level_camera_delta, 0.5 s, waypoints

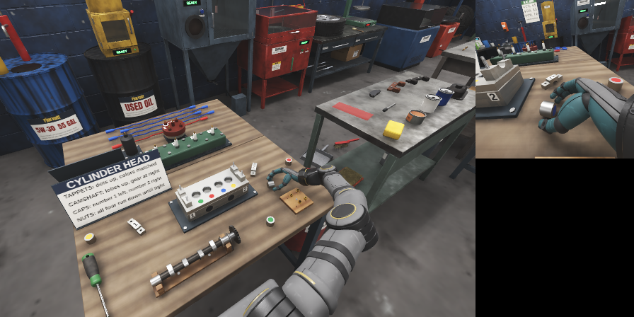R 138 677 632, -76 61 -20, -25 0 97, 44, tips 13 11 104, 20 68 105, 6 68 105. Base. Camera 697, 0 65 76, 100 0 0

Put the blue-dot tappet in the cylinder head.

R498502500500499500482t500512500i500489500m500489500 B500500500
